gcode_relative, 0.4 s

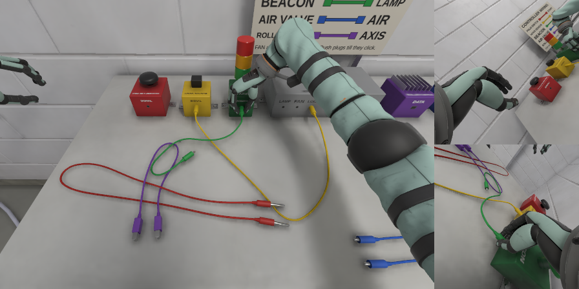R 656 -66 46, -2 0 -100, -3 100 0, 7, tips 14 29 105, 17 48 105, 4 48 105. L 538 348 188, 58 -28 -77, -69 34 -64, 21, tips 13 -23 105, 18 -56 105, 4 -56 105. Base. Head 0 34. Camera 209 2 409, 66 0 -75, 0 -100 0

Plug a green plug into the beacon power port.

T1 G91 G1 X6.7 Y-1.4 Z0.3 A0.1 B-0.3 C0.1 S0.0
T1 M100 (index) -0.3 -0.9 -0.5
T1 M100 (middle) -0.2 -0.9 -0.9
T2 G91 G1 X-0.2 Y0.3 Z-0.1 A0.0 B0.0 C0.0 S21.2
